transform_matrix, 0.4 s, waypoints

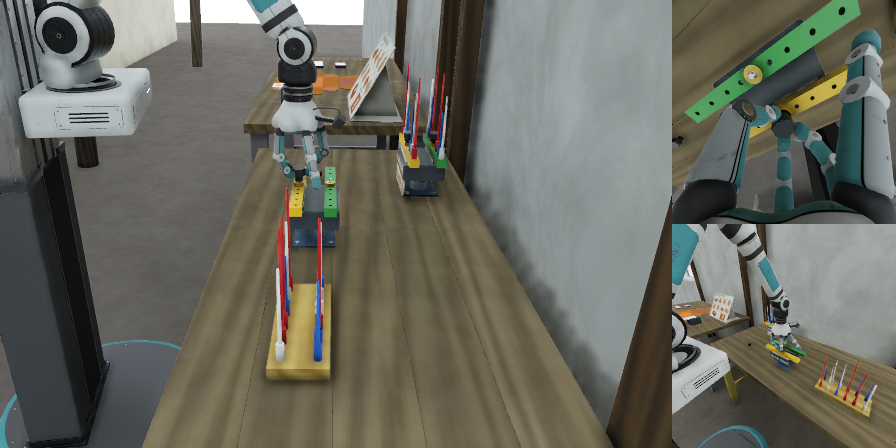R 488 -122 156, 0 -1 -100, -100 9 0, 24, tips 0 -20 146, 102 -33 139, 11 16 147, -12 16 147, -93 -30 143. Base. Camera 361 -1269 561, 16 89 -42, 98 -17 2
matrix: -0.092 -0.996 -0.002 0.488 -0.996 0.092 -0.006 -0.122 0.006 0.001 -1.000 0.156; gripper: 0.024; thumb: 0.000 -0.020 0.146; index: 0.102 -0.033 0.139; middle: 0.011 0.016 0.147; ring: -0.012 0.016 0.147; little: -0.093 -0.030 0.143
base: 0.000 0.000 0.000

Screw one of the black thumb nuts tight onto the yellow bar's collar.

matrix: 0.372 -0.928 -0.003 0.488 -0.928 -0.372 0.001 -0.121 -0.002 0.003 -1.000 0.157; gripper: 0.026; thumb: 0.000 -0.021 0.146; index: 0.102 -0.033 0.138; middle: 0.012 0.016 0.147; ring: -0.012 0.017 0.147; little: -0.094 -0.030 0.143
